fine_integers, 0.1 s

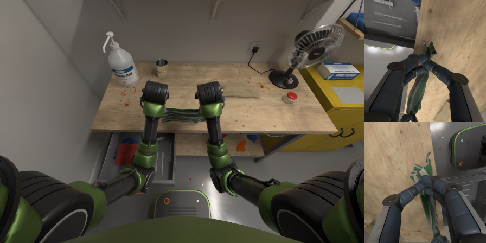R 527 -103 1060, 7 0 -100, -99 13 -7, 0, tips 0 -7 144, 12 2 146, -12 3 146. L 530 101 1060, 7 0 -100, 99 12 7, 0, tips 0 7 144, 12 -2 146, -12 -4 144. Base. Head 0 58. Camera 103 0 1639, 53 0 -85, 0 -100 0
52719,-10279,106020,-20456,23221,-726,0,0,-746,14431,1152,154,14617,-1152,281,14605,52987,10128,106017,20467,23203,731,0,0,721,14377,1151,-209,14580,-1151,-425,14421,0,0,0,8,10127

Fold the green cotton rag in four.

49197,-10332,105306,-20485,23474,-546,0,0,2277,12438,1151,-2352,13089,-1152,-2141,13181,49344,10174,105356,20382,23526,498,0,0,-2124,12504,1151,2112,13192,-1151,1501,13369,-2,6,5,4,10126
